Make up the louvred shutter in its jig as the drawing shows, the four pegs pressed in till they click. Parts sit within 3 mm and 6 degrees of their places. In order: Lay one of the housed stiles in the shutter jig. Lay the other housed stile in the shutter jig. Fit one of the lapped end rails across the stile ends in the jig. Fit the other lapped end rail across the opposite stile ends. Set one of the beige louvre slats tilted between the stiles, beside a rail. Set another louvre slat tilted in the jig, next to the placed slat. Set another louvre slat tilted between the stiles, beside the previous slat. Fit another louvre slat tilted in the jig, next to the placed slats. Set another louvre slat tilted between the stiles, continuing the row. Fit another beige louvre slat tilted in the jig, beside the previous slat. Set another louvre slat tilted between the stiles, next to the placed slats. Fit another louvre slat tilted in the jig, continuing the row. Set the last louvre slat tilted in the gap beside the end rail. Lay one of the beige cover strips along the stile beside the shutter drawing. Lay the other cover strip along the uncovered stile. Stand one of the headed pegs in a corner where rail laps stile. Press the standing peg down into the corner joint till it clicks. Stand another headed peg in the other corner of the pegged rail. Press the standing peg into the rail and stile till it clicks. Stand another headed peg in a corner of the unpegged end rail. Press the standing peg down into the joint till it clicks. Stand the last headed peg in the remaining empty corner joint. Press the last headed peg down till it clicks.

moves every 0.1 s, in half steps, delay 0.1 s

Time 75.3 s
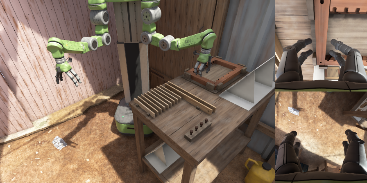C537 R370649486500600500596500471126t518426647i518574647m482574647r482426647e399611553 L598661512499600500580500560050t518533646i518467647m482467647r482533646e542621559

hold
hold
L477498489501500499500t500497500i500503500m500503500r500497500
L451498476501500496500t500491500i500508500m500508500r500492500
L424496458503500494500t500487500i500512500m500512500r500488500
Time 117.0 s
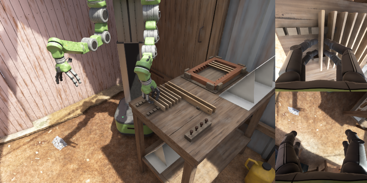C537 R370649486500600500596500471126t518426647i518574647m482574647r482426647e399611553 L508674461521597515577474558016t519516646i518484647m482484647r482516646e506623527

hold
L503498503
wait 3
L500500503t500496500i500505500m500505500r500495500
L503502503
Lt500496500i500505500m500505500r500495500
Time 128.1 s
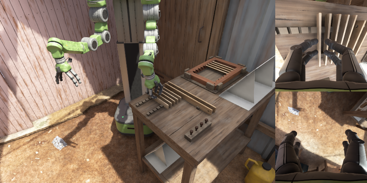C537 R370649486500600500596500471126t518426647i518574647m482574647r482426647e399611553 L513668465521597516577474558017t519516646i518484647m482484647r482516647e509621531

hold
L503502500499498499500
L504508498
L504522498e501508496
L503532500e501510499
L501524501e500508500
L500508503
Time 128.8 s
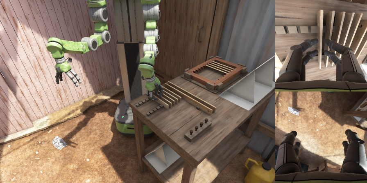C537 R370649486500600500596500471126t518426647i518574647m482574647r482426647e399611553 L514674465521596516577473558017t519516646i518484647m482484647r482516647e509624531

hold
hold
L500500503t500498500i500503500m500503500r500497500
Lt500496500i500505500m500505500r500495500
L503502503i500505500m500505500r500495500
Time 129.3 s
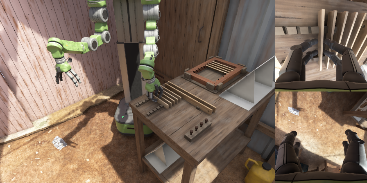C537 R370649486500600500596500471126t518426647i518574647m482574647r482426647e399611553 L513674465521596515577474558014t519515646i518485647m482485647r482515647e509624531

Lt500496500i500505500m500505500r500495500
L503502503t500496500i500505500m500505500r500495500
Lt500496501i500506500m500505500r500499500
Lt500496498i500508496m500508496r500492496
Lt500485492i500524487m500523487r500476487
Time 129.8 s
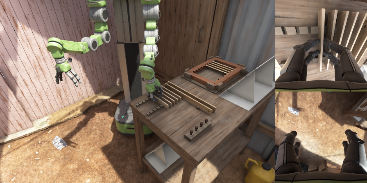C537 R370649486500600500596500471126t518426647i518574647m482574647r482426647e399611553 L514675465521596515577474558005t519511647i518490648m482490647r482511647e509624531

L502498504t500475484i500536475m500535476r500462475
L503488503t500473483i500539472m500538473r500460471
L503468503r500461472
L506446505
L522426515503500497500r500462473
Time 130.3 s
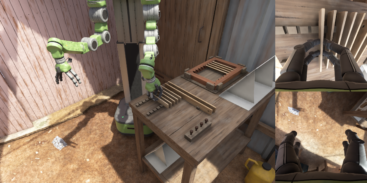C537 R370649486500600500596500471126t518426647i518574647m482574647r482426647e399611553 L514671465521597515577474558000t519508645i518492646m482492646r482508645e509621532

L542420528504500496500
L572446546507500493500
L597478561510500487500
L607496568511500486500
L608498566511500486500
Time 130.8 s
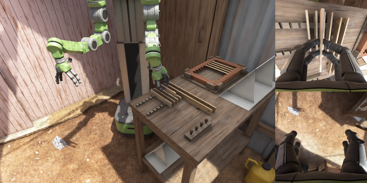C537 R370649486500600500596500471126t518426647i518574647m482574647r482426647e399611553 L531658476528594519575466557000t519508645i518492646m482492646r482508645e515613541

L608498566511500486500
L610500568511500486500
L608500569511502486500e521504539
L607498568509502484500e520510538
L608498566509500484500
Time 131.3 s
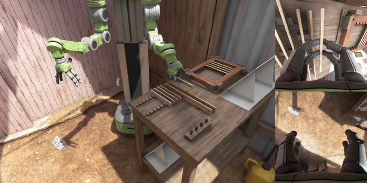C537 R370649486500600500596500471126t518426647i518574647m482574647r482426647e399611553 L560657493539588527571453553000t519508645i518492646m482492646r482508645e521615553

L608500566509500484500
L610498568509500484500
L607498568508500486500
L607498568508500486500
L610498568509502484500
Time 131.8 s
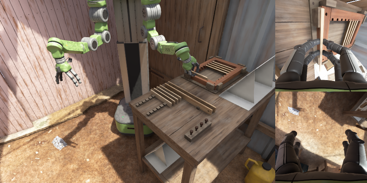C537 R370649486500600500596500471126t518426647i518574647m482574647r482426647e399611553 L588657511549581533564441549000t519508645i518492646m482492646r482508645e526620560

L610500568509502484500
L607502565509500484500
L598512562507500487500
L584526554507502490500
L558530541
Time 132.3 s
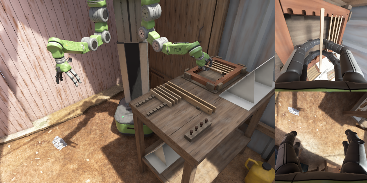C537 R370649486500600500596500471126t518426647i518574647m482574647r482426647e399611553 L616659528557572539557431544000t519508645i518492646m482492646r482508645e532626562

L533530526e507510507
L516518512e502504504
Lt500476485i500539471r500463474e499502501
L500498503499500499500
hold
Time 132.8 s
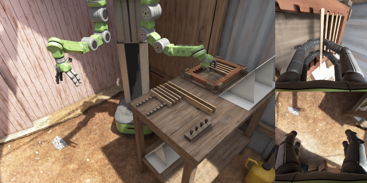C537 R370649486500600500596500471126t518426647i518574647m482574647r482426647e399611553 L623664532559570540556429542000t519508645i518492646m482492646r482508645e533627563

hold
hold
L504506504497500500500
L507512507496500502500
L503508511
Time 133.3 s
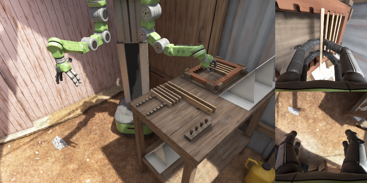C537 R370649486500600500596500471126t518426647i518574647m482574647r482426647e399611553 L624665533559571539556430544000t519508645i518492646m482492646r482508645e533628564

L498502511
L497502509501500501500
L500502506501498501500
L502504504503496503500
L504506504503496503500
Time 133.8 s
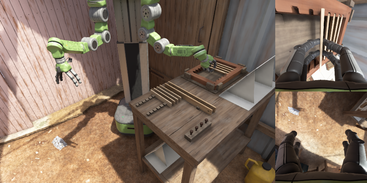C537 R370649486500600500596500471126t518426647i518574647m482574647r482426647e399611553 L624666534557572540557430544000t519508645i518492646m482492646r482508645e533628564

L507508507
L510510507
L513516510
L516520512
L516522512
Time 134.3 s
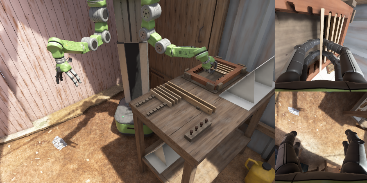C537 R370649486500600500596500471126t518426647i518574647m482574647r482426647e399611553 L627670536556572541557430544000t519508645i518492646m482492646r482508645e535629563

L516520512
L509512508
Lt500476486m500538473r500463476
hold
hold
hold
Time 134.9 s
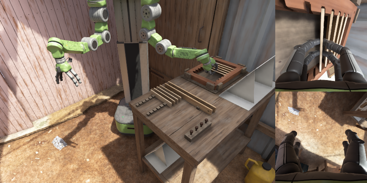C537 R370649486500600500596500471126t518426647i518574647m482574647r482426647e399611553 L629673538556572541557430544000t519508645i518492646m482492646r482508645e536630563

hold
hold
L497498503
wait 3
Lt500487494i500522488m500522489r500480490
L497498500t500499500i500501500m500501500r500499500
Lt500501500i500499500m500499500r500501500
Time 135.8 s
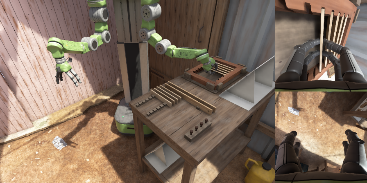C537 R370649486500600500596500471126t518426647i518574647m482574647r482426647e399611553 L629673538556572541557430544002t519509645i518491647m482491646r482509646e536630563

Lt500501500i500499500r500501500
Lt500501499i500499499m500499499r500501499
Lt500502499i500498499m500498499r500501499
Lt500503499i500497499m500497499r500502499
L497494500i500498500m500498500
L487478493t500501500r500501500
L473460482i500497501m500498501r500502501
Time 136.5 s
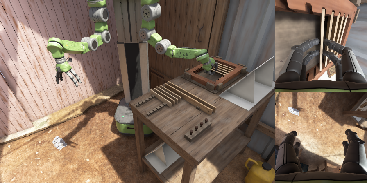C537 R370649486500600500596500471126t518426647i518574647m482574647r482426647e399611553 L628673537556572541557430544011t519514645i518487646m482487646r482513645e535629563

L452444469499500501500t500501502m500497501r500503501
L435436458499500504500
L415452447496500507500t500502501i500498500
L402476441493498510500
L395494439493498513500
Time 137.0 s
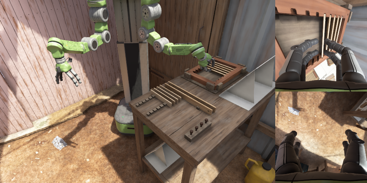C537 R370649486500600500596500471126t518426647i518574647m482574647r482426647e399611553 L611660526554575539559433545015t519516646i518484647m482485647r482515646e530624562

L393498438492500514500r500501500
L393500438492500514500
L393498438492498514500
L393498438491498516500
L393500438491500516500
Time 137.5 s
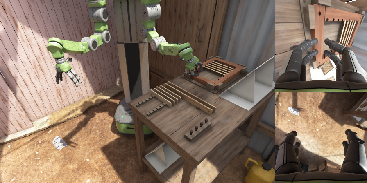C537 R370649486500600500596500471126t518426647i518574647m482574647r482426647e399611553 L583659509546583533566444550017t519516646i518484647m482484647r482516646e524620558

L393500438491500516500
L393498438490500513500
Re499502499 L393498438490500513500e482474467
L392498440491500516500
L392498440491498516500
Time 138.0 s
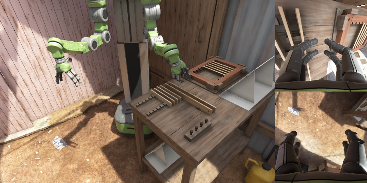C537 R370649486500600500596500471126t518426647i518574647m482574647r482426647e399611553 L555659491536590526572456554017t519516646i518484647m482484647r482516646e519614549

L393500438489500514500
L393498438489500514500
L396500441491500516500
L406514448490500513500
L424530458492500512500
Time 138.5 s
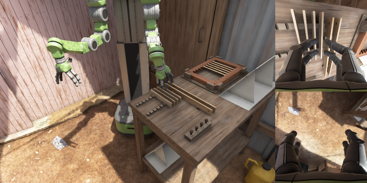C537 R370649486500600500596500471126t518426647i518574647m482574647r482426647e399611553 L527660474525595519576469557017t519516646i518484647m482484647r482516646e513615538

L454540476
L484538491
L499524501
hold
hold
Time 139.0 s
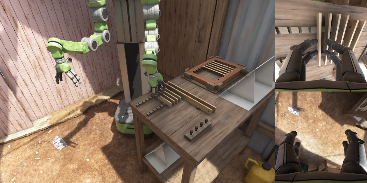C537 R370649486500600500596500471126t518426647i518574647m482574647r482426647e399611553 L518668469521596516577473558017t519516646i518484647m482484647r482516646e511621535

L501500501
hold
hold
hold
L500498503
hold
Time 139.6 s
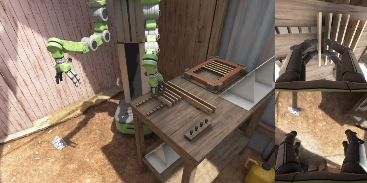C537 R370649486500600500596500471126t518426647i518574647m482574647r482426647e399611553 L518668469521596516577474558017t519516646i518484647m482484647r482516646e511621535

L501502501
L503508500
L501518499
L500528500
L500526503
hold
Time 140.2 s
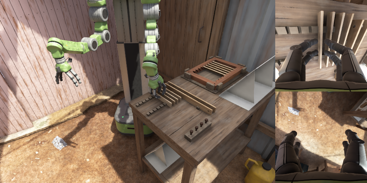C537 R370649486500600500596500471126t518426647i518574647m482574647r482426647e399611553 L519673469521596516577473558017t519516646i518484647m482484647r482516646e511624535

hold
Le500490503
hold
hold
hold
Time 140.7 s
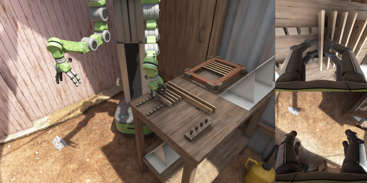C537 R370649486500600500596500471126t518426647i518574647m482574647r482426647e399611553 L519674469521596516577473558017t519516646i518484647m482484647r482516646e511624535

L501500501t500496500i500505500m500505500r500496500
L503502503
Lt500496500i500505500m500505500r500496500
L502502504t500496500i500505500m500505500r500496500
Lt500496500i500505500m500505500r500496500
Lt500498500i500505500m500501500r500495500
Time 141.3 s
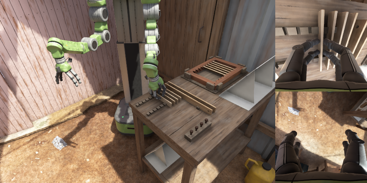C537 R370649486500600500596500471126t518426647i518574647m482574647r482426647e399611553 L519675469521596516577474558006t519511647i518490647m482490647r482512647e511625536

L501500501t500495497i500508496m500509496r500492496
Lt500483491i500524486m500524486r500476487
L501498501t500474485i500536475m500537475r500464476
L501488501t500473483i500538472m500539472r500462473
L502468504i500538473r500463474
